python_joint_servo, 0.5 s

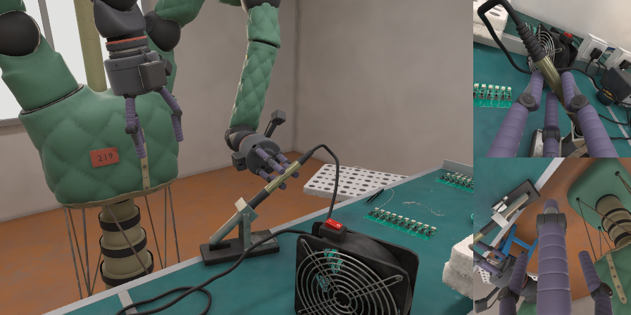R joints -18 24 24 98 -19 38 50, 480 -13 236, 2 14 -99, -29 -95 -14, 74. L joints 29 32 57 89 140 82 33, 564 208 149, 97 -22 -5, -10 -61 78, 24. Torso joints 265. Camera 1034 -188 401, -80 49 -33, 53 85 -3
right.servo_j([-0.314, 0.414, 0.417, 1.714, -0.331, 0.669, 0.872])
right.gripper.move(0.074)
left.servo_j([0.509, 0.556, 0.996, 1.557, 2.440, 1.426, 0.579])
left.gripper.move(0.024)
torso.move(0.265)

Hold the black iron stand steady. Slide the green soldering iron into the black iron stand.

left.servo_j([0.504, 0.567, 1.002, 1.550, 2.445, 1.435, 0.572])
left.gripper.move(0.000)
